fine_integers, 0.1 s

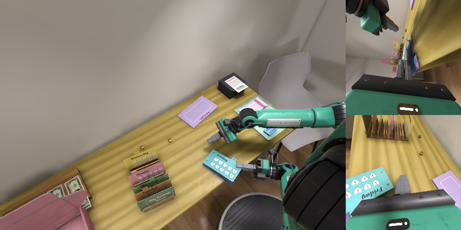R 490 70 73, 33 70 -64, 94 -18 29, 0. L 324 41 35, 75 66 -7, -7 -3 -100, 1. Base. Camera 134 478 983, 52 -31 -80, -59 -81 -6
48993,7012,7343,-18850,-17795,-11407,0,32404,4136,3512,-15246,7114,-6267,82,0,0,0

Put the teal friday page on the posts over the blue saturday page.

49012,7006,7342,-18851,-17795,-11404,0,32347,4049,2950,-15263,7122,-6274,0,0,1,0
